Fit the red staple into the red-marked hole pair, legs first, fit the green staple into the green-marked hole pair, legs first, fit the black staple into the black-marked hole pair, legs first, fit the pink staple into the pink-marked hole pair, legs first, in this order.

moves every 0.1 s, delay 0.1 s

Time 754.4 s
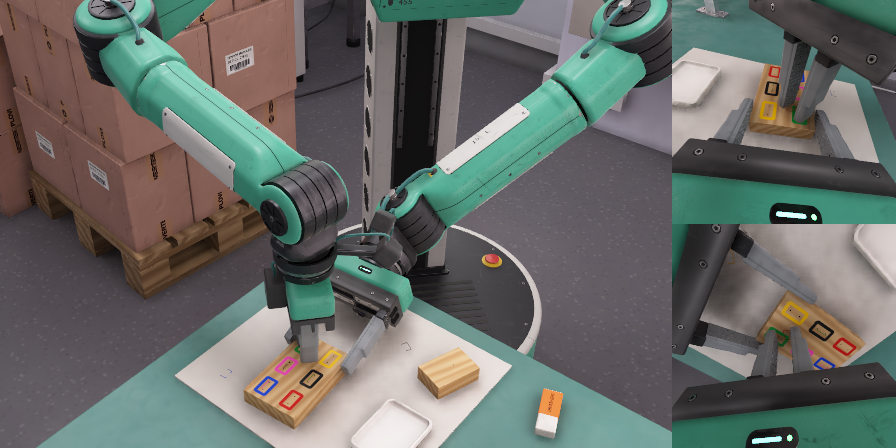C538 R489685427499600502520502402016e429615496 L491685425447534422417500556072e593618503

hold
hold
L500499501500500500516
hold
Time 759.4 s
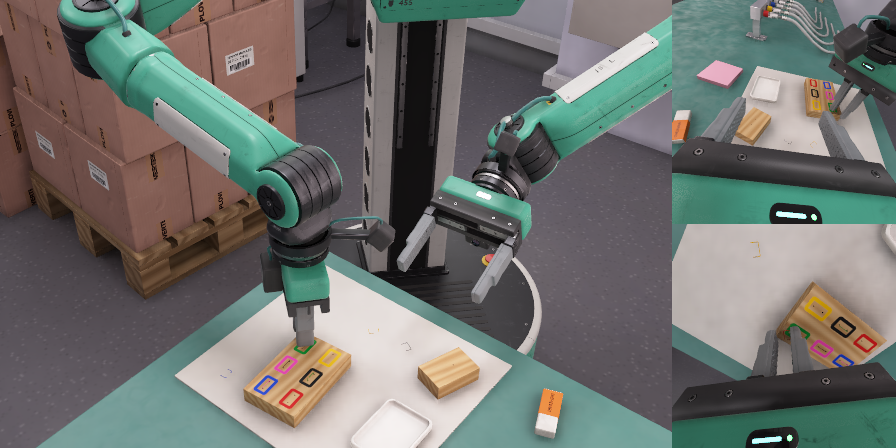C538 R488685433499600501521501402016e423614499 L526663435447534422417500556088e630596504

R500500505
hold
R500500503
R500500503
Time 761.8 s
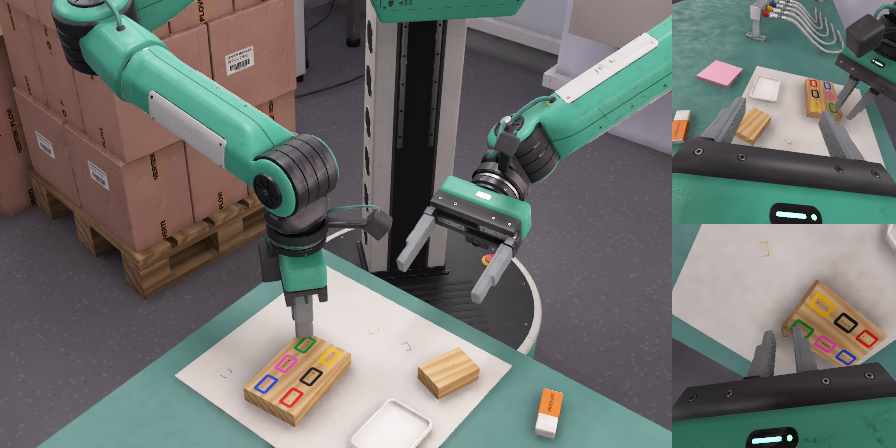C538 R488683435502600500521500402021e421613500 L526663435447534422417500556088e630596504

R500492502495504484500
R500493502495506482500
R500494502495506481500
R500494502495506482500 L501499501500500501500
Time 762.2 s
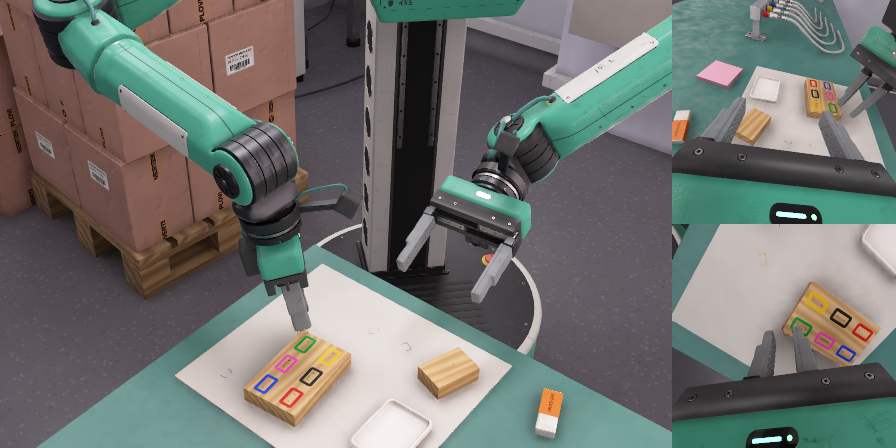C538 R488680435523597494514491401021e412615508 L526663435447534422417500556088e630596504

R500494502495507482494
R500494502495508483500
R500495502495509483500
R501495502495509483500
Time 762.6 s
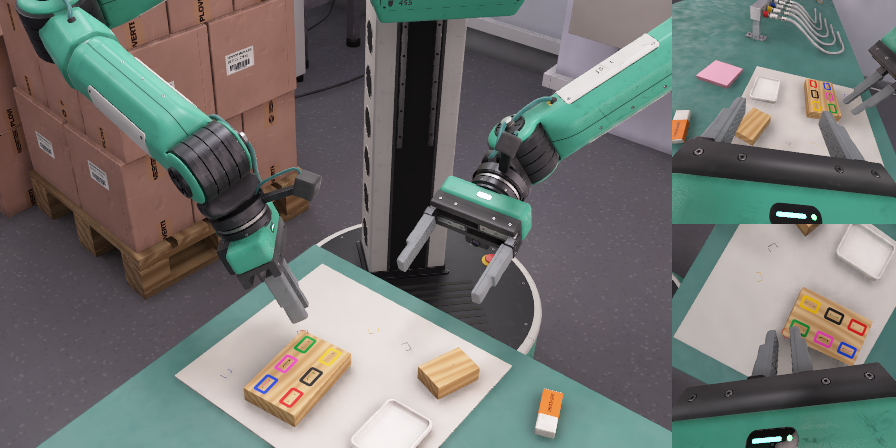C538 R487679436546587485500483402015e403618517 L526663435447534422417499556088e631596505

R500496502495510484500
R500496502495510484500
R500496502495511484500
R501496502496512485500
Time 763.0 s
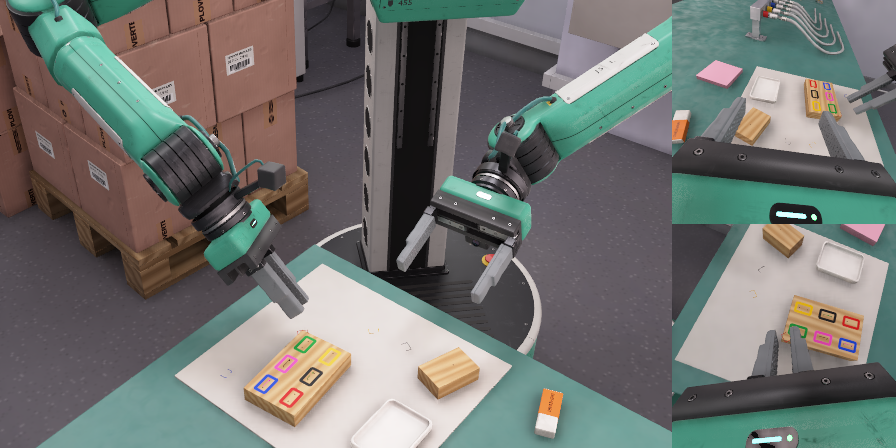C538 R487677436562573472481479404015e397620526 L526663435447534422417499556088e631596504

R500497502496512485500
R501497503496513486500
R500498503497514487500
R502498503498514487500
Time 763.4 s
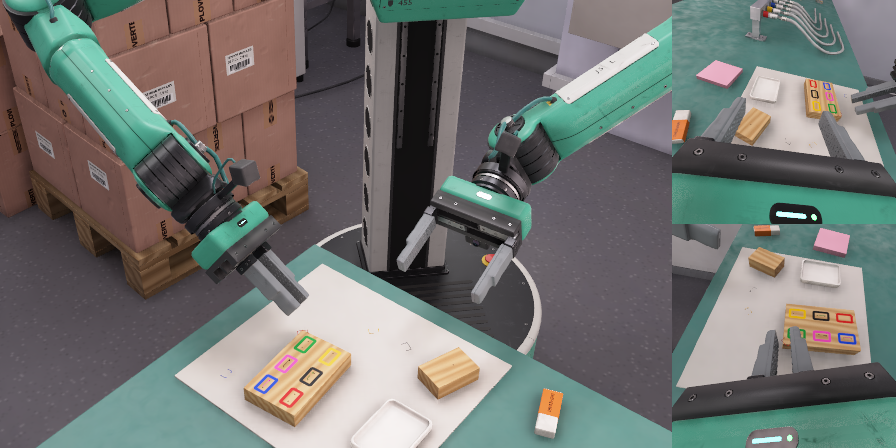C538 R487677437570557456460480410015e393622533 L526663435447534422417499556088e631596505

R501499502498514488500e497499506
R501500502498512491500
R501500501499509494500
R502499502499507495500
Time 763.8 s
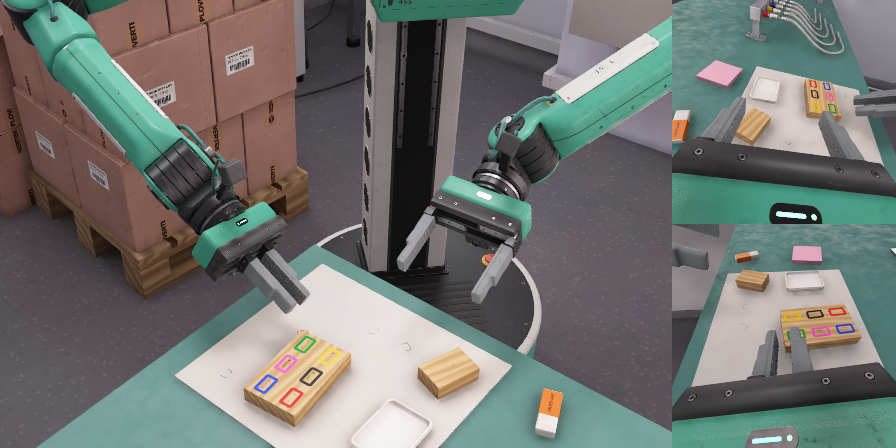C538 R487677437568544442441487421015e391621536 L526663435447534422417500556088e631596504

R503499503499507495500e502521510
R503500503500508495500
R501500502500509495500
R499500502499509496500e509540520
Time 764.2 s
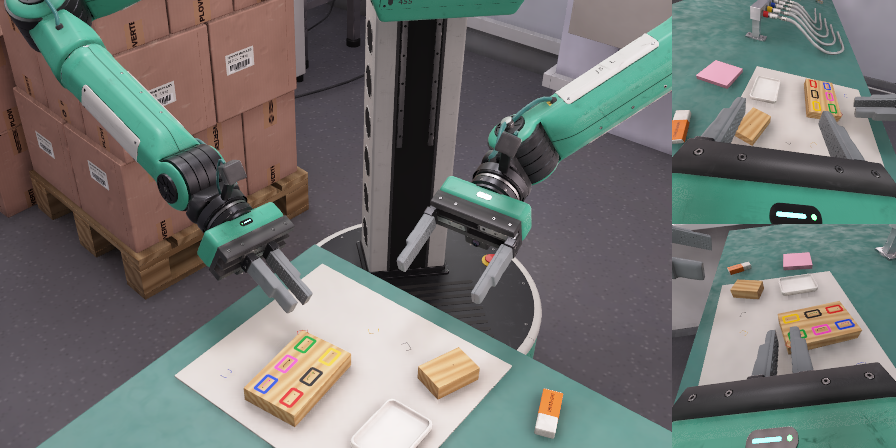C538 R488677438565539435432491427015e392628540 L526663435447534422417499556088e631596504

R500500502499510496500
R502500501500513495500
R501502501500517494500e535569532
R499503502500519495500e551578537
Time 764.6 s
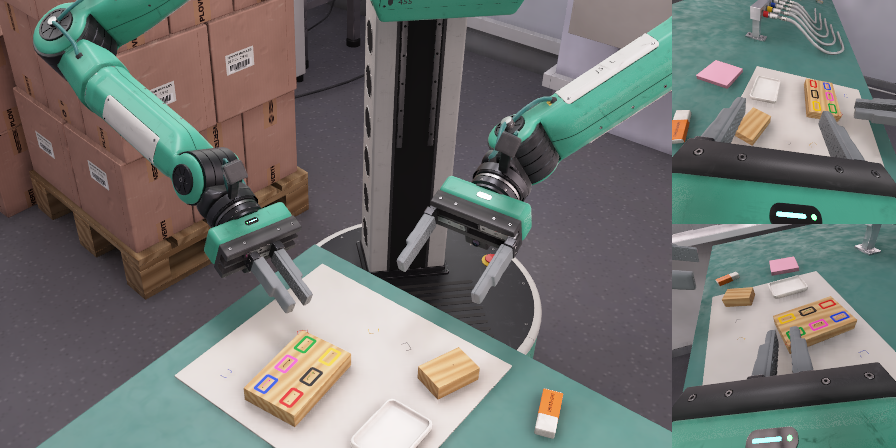C538 R487677438557535426422496438015e397646550 L526663435447534422417499556088e631596504

R498505503501519497500e562575535
R499505502502516498500e561560526
R500504501501513500500e552542517
R501502500500511501500e556537514
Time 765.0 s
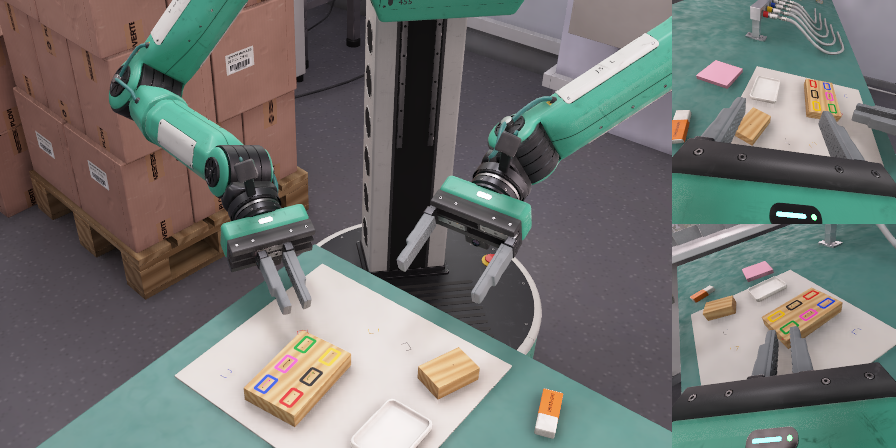C538 R487680439538534414408502460015e418674565 L526663435447534422417499556088e631596504

R501502501501510501500e577542517
R501503502501508501500e592540516
R501503502501507502500e601531512
R501504502501506502500e604520506
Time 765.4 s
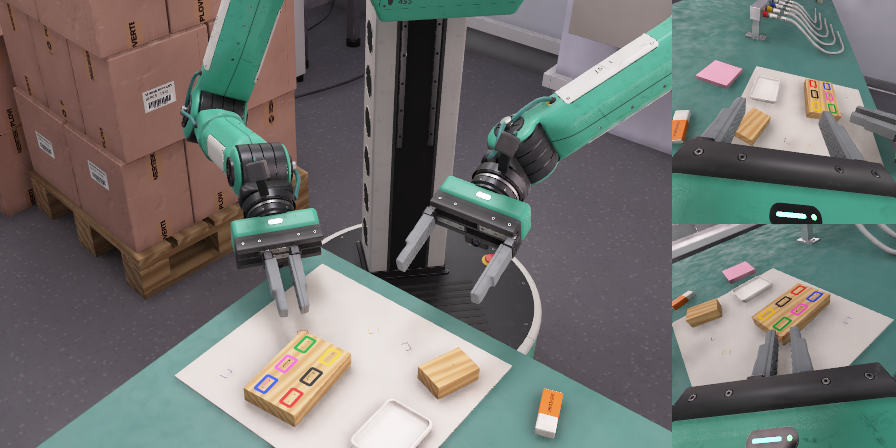C538 R486681439526536410404501473015e446690573 L526663435447534422417499556088e631596504

R501503502501504501500e575509502
R502501501500502501500
hold
hold
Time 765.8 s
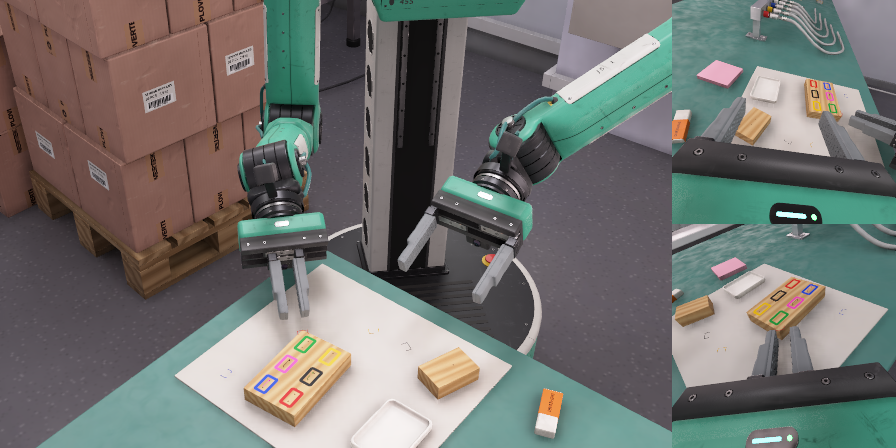C538 R487683439520537409402500479015e475695576 L526663435447534422417499556088e631596504

hold
hold
hold
R501498500
hold
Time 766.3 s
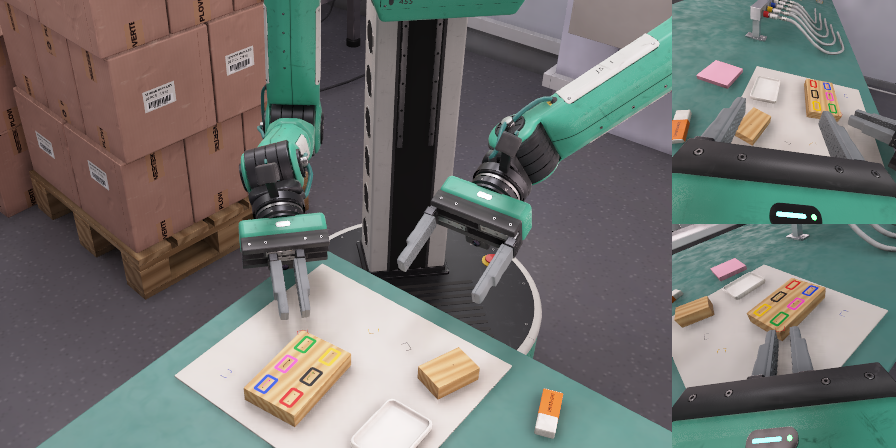C538 R487683439520537409402499479015e475695576 L526663435447534422417499556088e631596504

hold
hold
R502502500
R503504498
R504506497e507500497
